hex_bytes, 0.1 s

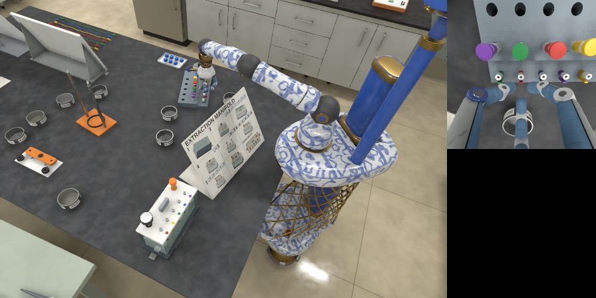R -54 1043 1253, 0 100 0, 56 0 83, 22, tips 0 -19 147, 16 10 146, -17 9 146. Base. Camera 1924, 3 78 63, 100 -4 0

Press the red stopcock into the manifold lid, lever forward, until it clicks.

800800800800800800D7A800800800800800800800800800800800800
